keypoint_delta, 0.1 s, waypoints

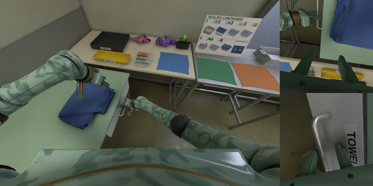R -131 691 326, -69 70 15, -69 -71 14, 40. L -201 384 318, 13 91 40, -95 0 31, 55. Base. Head 0 56. Camera 1402, 0 83 56, 100 0 0

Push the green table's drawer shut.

R504494501502502498501503498 L500500500500500500500500500 B500500500 E503498
